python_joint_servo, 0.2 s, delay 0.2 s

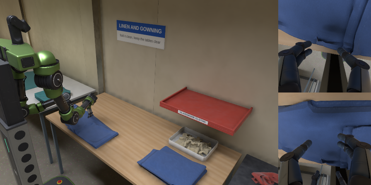R joints -27 16 78 46 -73 111, 510 112 84, 0 18 -98, 2 -98 -18, 67, tips 0 -43 146, 12 41 147, -12 41 146. L joints -17 -15 118 28 -92 111, 350 111 83, 0 18 -98, 1 -98 -18, 66, tips 0 42 145, 12 -42 147, -12 -41 147. Torso joints 690. Base. Camera -404 -1374 1107, 67 61 -43, 67 -74 1
right.servo_j([-0.479, 0.284, 1.367, 0.804, -1.274, 1.939])
right.gripper.move(0.067)
right.move_thumb(0.000, -0.043, 0.146)
right.move_index(0.012, 0.041, 0.147)
right.move_middle(-0.012, 0.041, 0.146)
left.servo_j([-0.291, -0.269, 2.053, 0.489, -1.607, 1.937])
left.gripper.move(0.066)
left.move_thumb(0.000, 0.042, 0.145)
left.move_index(0.012, -0.042, 0.147)
left.move_middle(-0.012, -0.041, 0.147)
torso.move(0.690)
base.move(0.000, 0.000, 0.000)

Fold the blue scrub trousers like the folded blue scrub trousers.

right.servo_j([-0.484, 0.289, 1.359, 0.801, -1.270, 1.942])
right.move_thumb(0.000, -0.043, 0.145)
right.move_index(0.012, 0.041, 0.146)
left.servo_j([-0.281, -0.270, 2.052, 0.494, -1.609, 1.927])
left.gripper.move(0.067)
left.move_index(0.012, -0.041, 0.147)
base.move(0.005, 0.051, 0.001)
